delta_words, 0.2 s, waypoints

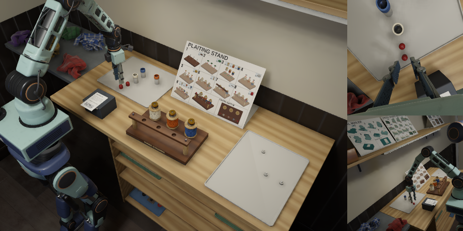R -300 1029 1318, 0 100 0, 59 0 -81, 35. Base. Camera 1103, -1 71 71, 100 1 0

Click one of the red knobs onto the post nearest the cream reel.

R right 1 down 16 away 3
